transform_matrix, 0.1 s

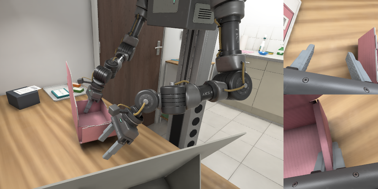R 516 -58 24, 46 1 -89, 2 -100 0, 9. L 510 323 84, 64 -12 -76, -6 -99 10, 70. Base. Camera 611 764 468, -42 -82 -40, -90 43 6
right matrix: 0.887 0.019 0.461 0.516 0.017 -1.000 0.008 -0.058 0.461 0.001 -0.888 0.024; gripper: 0.009
left matrix: 0.766 -0.065 0.639 0.510 0.017 -0.993 -0.121 0.323 0.642 0.104 -0.759 0.084; gripper: 0.070
base: 0.000 0.000 0.000

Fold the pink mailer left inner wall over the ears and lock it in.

right matrix: 0.884 0.018 0.468 0.517 0.016 -1.000 0.008 -0.059 0.468 0.000 -0.884 0.023; gripper: 0.007
left matrix: 0.776 -0.089 0.625 0.512 0.020 -0.986 -0.165 0.290 0.631 0.141 -0.763 0.044
base: 0.000 0.000 0.001
